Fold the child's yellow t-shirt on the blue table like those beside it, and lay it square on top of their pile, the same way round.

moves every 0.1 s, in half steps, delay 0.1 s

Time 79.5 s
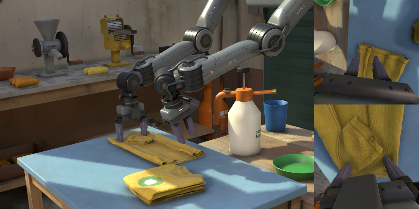C514 R472638677500600501418501443094e541554727 L521622619528594520423534447037e589546632

R493504516
R491504519
R491506521
R491506521
R491506523
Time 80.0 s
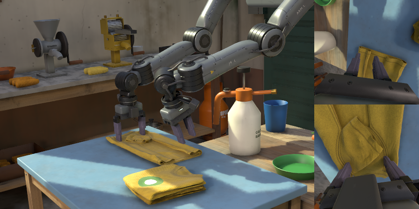C514 R470638680500600500418500443094e541554729 L521622619528594520423534447037e589546632

R489506525
R490506527
R490506527
R490506527
R490506527
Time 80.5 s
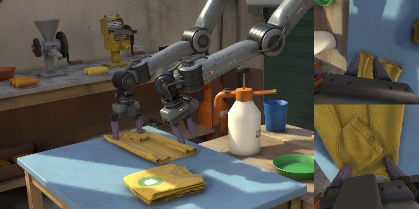C514 R467638686500600500418500443094e540554731 L521622619528594520423534447037e589546632

R490506527
R490506527
R489506525
R491506525
R491506523
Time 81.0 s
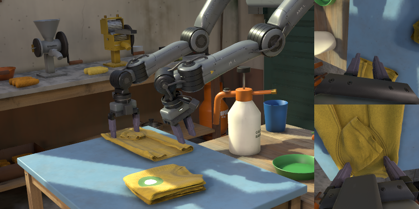C514 R464638692500600500418500443094e538554734 L521622619528594520423534447037e589546632

R493506520
R495506516
R495506514
hold
R500506508
